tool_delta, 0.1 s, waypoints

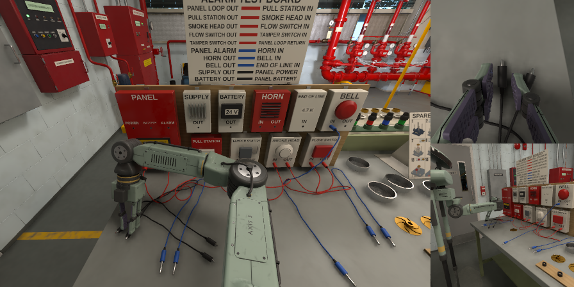R -281 527 349, -7 92 -38, -98 0 18, 24. Base. Camera 566, 0 53 85, 100 0 0

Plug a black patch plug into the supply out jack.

R495500513500500499500 B500500500
